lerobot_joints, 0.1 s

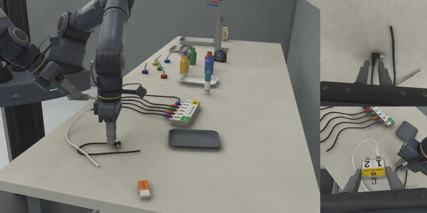R joints -15 38 0 111 56 21 43, 466 36 125, 21 66 -72, 95 3 30, 54. L joints -2 66 18 62 139 -63 86, 608 89 25, 0 0 -100, 80 -59 0, 20. Torso joints 508. Camera 1427 -300 483, -77 52 -37, 56 83 2
{"right_j1.pos": -15.0, "right_j2.pos": 38.4, "right_j3.pos": -0.1, "right_j4.pos": 111.0, "right_j5.pos": 56.3, "right_j6.pos": 21.4, "right_j7.pos": 42.9, "right_grip.pos": 49, "left_j1.pos": -2.0, "left_j2.pos": 66.3, "left_j3.pos": 17.5, "left_j4.pos": 62.1, "left_j5.pos": 139.2, "left_j6.pos": -63.1, "left_j7.pos": 85.6, "left_grip.pos": 18, "t1.pos": 507.7}

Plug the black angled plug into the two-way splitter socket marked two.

{"right_j1.pos": -14.9, "right_j2.pos": 38.3, "right_j3.pos": 0.0, "right_j4.pos": 111.1, "right_j5.pos": 56.4, "right_j6.pos": 21.4, "right_j7.pos": 42.8, "right_grip.pos": 40, "left_j1.pos": -1.9, "left_j2.pos": 67.1, "left_j3.pos": 17.2, "left_j4.pos": 62.3, "left_j5.pos": 138.6, "left_j6.pos": -62.0, "left_j7.pos": 85.8, "left_grip.pos": 18, "t1.pos": 507.8}
